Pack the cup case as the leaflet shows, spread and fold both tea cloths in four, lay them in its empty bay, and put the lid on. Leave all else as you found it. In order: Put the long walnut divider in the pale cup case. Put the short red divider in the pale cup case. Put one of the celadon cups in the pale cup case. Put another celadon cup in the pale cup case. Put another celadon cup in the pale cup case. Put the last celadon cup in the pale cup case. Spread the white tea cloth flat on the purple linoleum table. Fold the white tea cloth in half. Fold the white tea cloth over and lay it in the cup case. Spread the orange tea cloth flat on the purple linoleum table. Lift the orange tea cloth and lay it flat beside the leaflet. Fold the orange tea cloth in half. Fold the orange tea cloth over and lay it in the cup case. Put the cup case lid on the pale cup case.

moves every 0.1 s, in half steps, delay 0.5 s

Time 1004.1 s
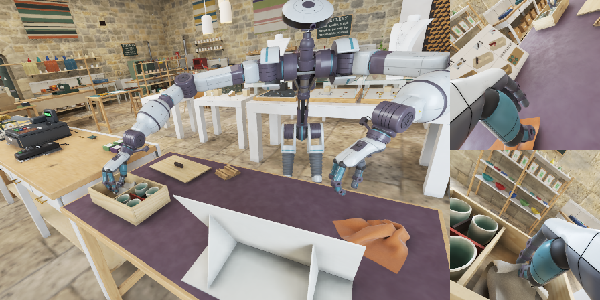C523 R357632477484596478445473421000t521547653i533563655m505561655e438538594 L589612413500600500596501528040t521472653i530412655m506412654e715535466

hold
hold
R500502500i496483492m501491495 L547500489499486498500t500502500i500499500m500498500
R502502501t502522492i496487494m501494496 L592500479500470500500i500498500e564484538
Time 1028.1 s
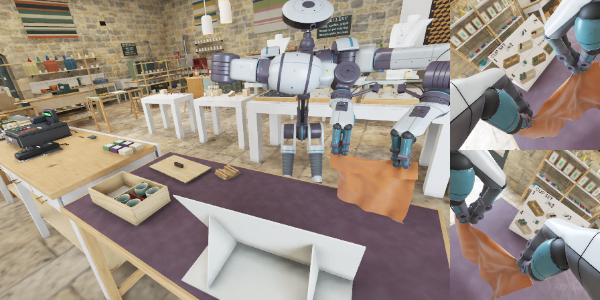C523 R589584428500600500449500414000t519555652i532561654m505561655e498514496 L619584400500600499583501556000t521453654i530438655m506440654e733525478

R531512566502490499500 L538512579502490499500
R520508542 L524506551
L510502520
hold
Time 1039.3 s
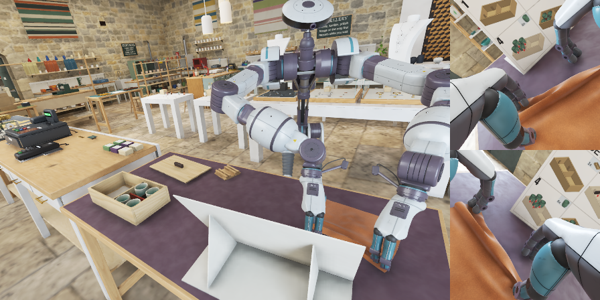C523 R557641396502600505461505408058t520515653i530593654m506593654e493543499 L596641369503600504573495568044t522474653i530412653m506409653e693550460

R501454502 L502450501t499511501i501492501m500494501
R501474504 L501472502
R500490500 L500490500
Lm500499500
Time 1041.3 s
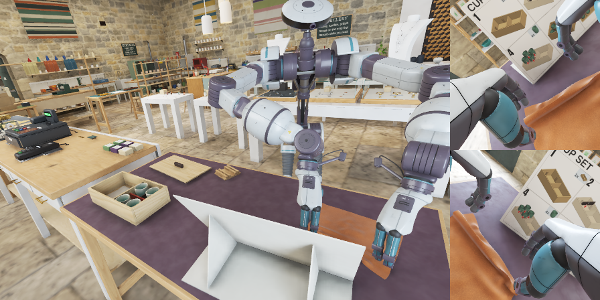C523 R554631393502600504460505409051t521522653i530593654m506594654e492538499 L594631365504600503573495568049t521477653i530408655m506407655e688546458

R562514566493508506500e531510483 L525508532
R550510553495508504500e527508486 L505502509
R526508528
hold
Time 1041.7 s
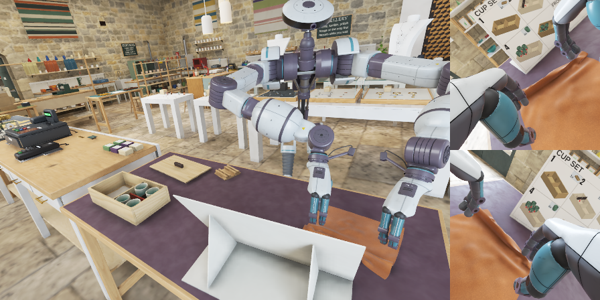C523 R567632407499600498455498411051t521522653i530593654m506594654e492539499 L608633380497600496574505567049t521477653i530407655m506407655e711545465

hold
hold
hold
hold
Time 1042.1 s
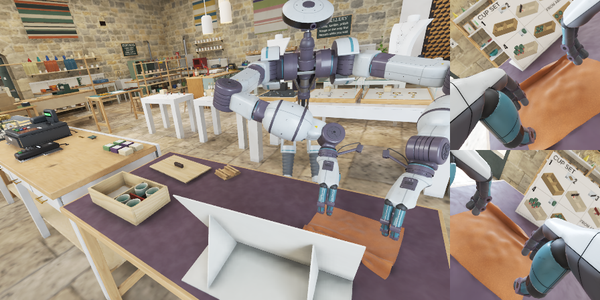C523 R578634418496600492450492414051t521522653i530593654m506594654e497541496 L613635386494600494574508567050t521477653i530407655m506407655e722546471

R500502500 L501500498
R499502498
L501500498
hold
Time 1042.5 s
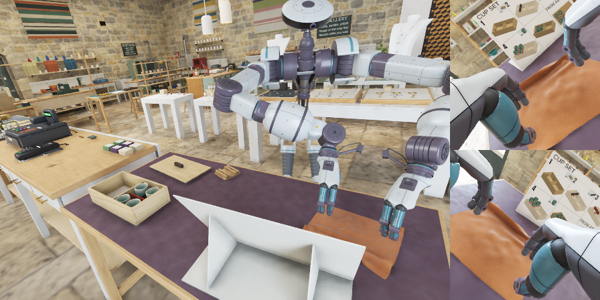C523 R578634418496600493450492414051t521522653i530593654m506594654e497542496 L612635386494600495574508567050t521477653i530407655m506407655e721545471

hold
R500518500 L500518500
R500534500 L500534500
R501538502 L500538500
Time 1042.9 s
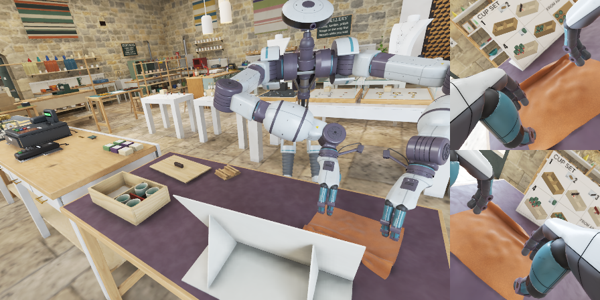C523 R578635418496600493450492414051t521522653i530593654m506594654e498542496 L612635386494600495574508567050t521477653i530407655m506407655e721545471

R500522500 L500524500
R500510500 L500510500
hold
Lt501500500
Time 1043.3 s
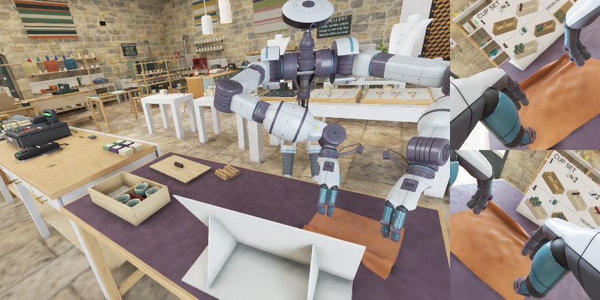C523 R578637418496600493450492414051t521522653i530593654m506594654e498542496 L613637386494600495574508567050t521477653i530407655m506407655e721546471

hold
Lt502501500
R499506498 L502508499
R500504500t500499500 L502506501
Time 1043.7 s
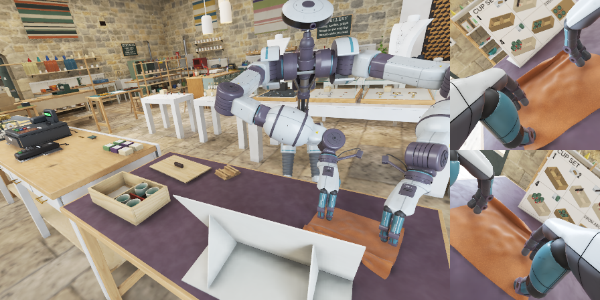C523 R578640418497600493450492414050t522523653i530593654m506594654e498546496 L612640386495600495574507567049t520477653i530407655m506407655e720548471

R508504512e505496496 L509506512
R515504525e505498496 L517506522t502502501
R522504533t499497500e505502496 L521506532t502503501
R523504537e505506496 L524506535t502504501e532494518
R522504535t499496501e507506496 L524506535t502505501
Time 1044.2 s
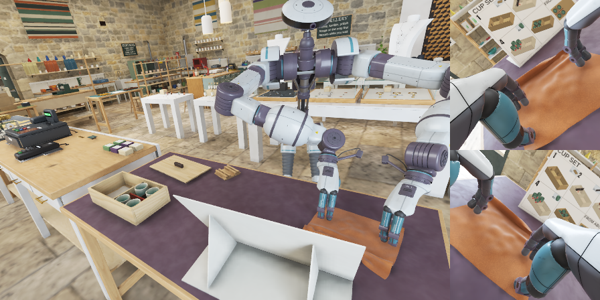C523 R578640418497600494450493414049t521523653i530593654m506594654e498546496 L612640386495600495574507567049t520477653i530407655m506407655e720548471

R522504535t500495501e508504498 L524506533t501506501
R520504536 L522506533
R521506538 L522508535
R520506536t500496500 L522508535t500504500
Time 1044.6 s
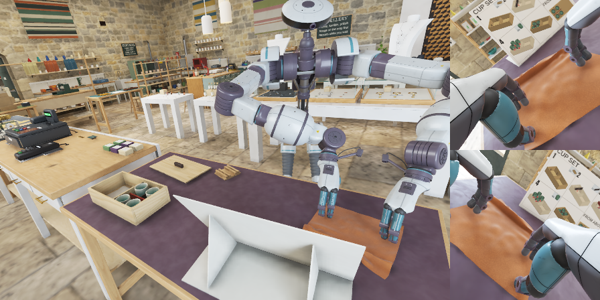C523 R580640422497600493450493414048t522525653i530593654m506594654e499545496 L615640389495600495574507567047t521474653i530407655m506407655e724548473

R522506535 L524508535
R522506535t500495500e512504492 L522508533
R522502533 L524508533t499503500
R513488523 L524508535
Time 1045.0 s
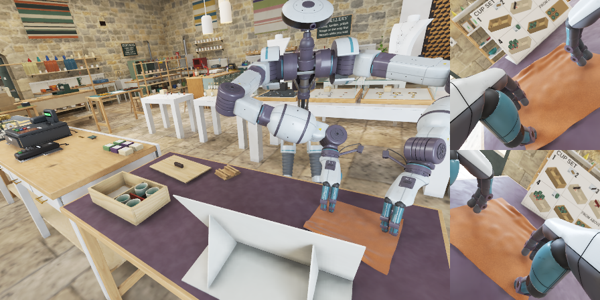C523 R585640429497600493450492414049t521524653i530593654m506594654e500546495 L619640396495600494574508567050t522477654i530407655m506407655e730546477

R505468509t500496501 L524504533
R500454500t500500501 L514488521
R500456500t500503500e498470499 L505470509
R500474500 L499456502t500499500
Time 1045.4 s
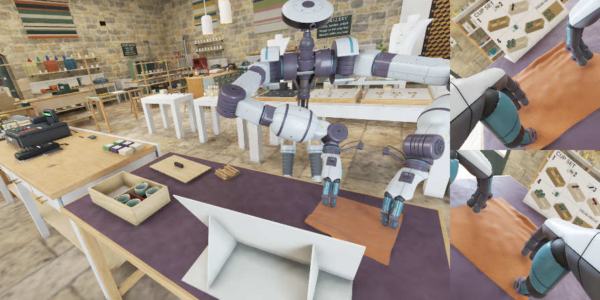C523 R589640436497600493450492414050t521523653i530593654m506594654e501548495 L624640403495600494574508567050t522478653i530407655m506407655e736546481

Rt500503499 L501458502t500498500
L502476501
Lt500498500
hold
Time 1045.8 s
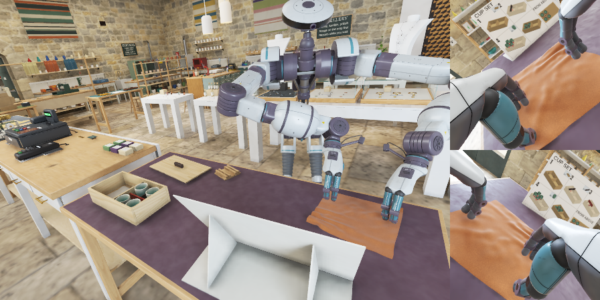C523 R590635439496600493450492414054t521519654i530593654m506594654e501546494 L628639408495600495574508567052t521479653i530408655m506407655e741546486

hold
hold
L498500501
L498502501
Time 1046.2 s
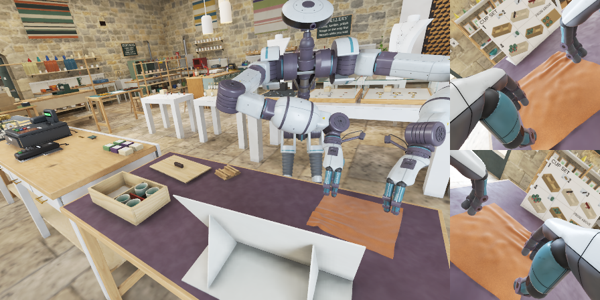C523 R590631439496600493450492414050t521523653i530593654m506594654e500543494 L628631409494600494574508567051t521479653i530407655m506407655e743543487

L498502501
hold
hold
R482506472504498499500t500501500i500499500m500499500 L474506480503502497500t500498500i500501500m500502500e469496469
R463512442507496496500 L447512458505506495500t500497500i500503500e439498444
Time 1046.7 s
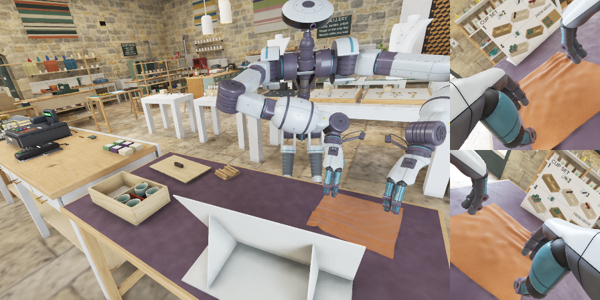C523 R590631439496600493450492414050t521523653i530593654m506594654e500543494 L628631409494600495574508567050t521478653i530407655m506407655e743543487

R450514423509496495500t500506500i500496500m500498500 L428516443506506492500t500493499i499505499m500503499e419502433
R453514428509496494500t500501500i500499500 L433516446506506492500t500499500i500501500m500501500e424504442
R471508454t500504500i500498500m500498500 L458510468i500499500
Rt500498500i500501500m500499500 Lm500499500
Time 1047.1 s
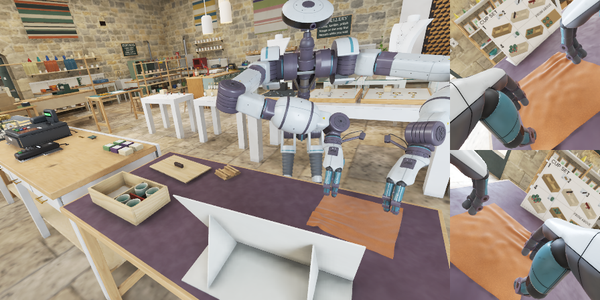C523 R590631439496600493450492414050t521523653i530593654m506594654e500543494 L628631409494600495574508567050t521478653i530408655m506407655e742543487

Rt500499500 L504496501
Li500499500
R500502500
L498504499
